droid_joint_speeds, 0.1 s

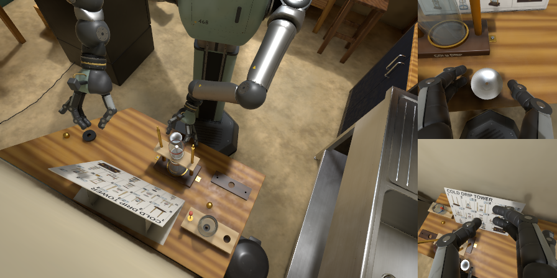R joints 139 60 -124 124 -64 -12 -120, 591 -298 441, 67 0 -74, 1 -100 1, 19, tips 0 -20 144, 23 18 146, 0 18 146, -23 102 129. L joints 70 -11 -134 100 -44 -72 -104, 380 -121 20, 66 -30 -69, -45 -89 -4, 75, tips 0 48 145, 23 -46 146, 0 -45 147, -23 -102 129. Torso joints 794. Base. Camera 900 13 1039, -46 2 -89, -13 99 9

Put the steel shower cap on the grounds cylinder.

[0.01, -0.01, 0.00, -0.01, -0.01, 0.01, 0.00, 0.84, 0.000, 0.000, 0.000, 0.000, 0.000, 0.000, 0.000, 0.000, 0.000, 0.000, 0.000, 0.000, 0.03, 0.05, -0.01, 0.06, 0.15, 0.00, -0.16, 0.40, 0.000, 0.000, 0.000, 0.000, 0.010, 0.000, 0.000, 0.012, 0.000, 0.000, 0.000, 0.000, -0.005, 0.000, 0.000, 0.00]
